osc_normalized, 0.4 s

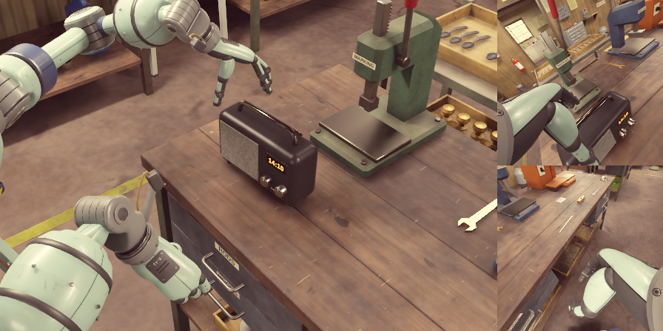R 510 74 1022, -11 55 -83, 87 -35 -35, 23, tips 15 20 124, 16 72 125, 6 44 73, -10 40 66. L 433 531 1068, 12 -9 -99, -73 -68 -3, 96, tips 15 12 123, 21 -106 124, 4 -106 125, -13 -107 122. Camera 806 -469 1775, -26 72 -65, 94 34 0

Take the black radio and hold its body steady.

[-0.007, 0.174, -0.199, 0.308, 0.144, -0.266, 0.46, 0.000, -0.014, 0.003, 0.000, 0.023, 0.001, 0.000, -0.006, 0.006, 0.000, 0.000, 0.000, 0.231, 0.128, -0.089, -0.062, -0.046, 0.390, -1.00, 0.000, 0.000, 0.000, 0.000, 0.000, 0.000, 0.000, 0.000, 0.000, 0.000, 0.000, 0.000]
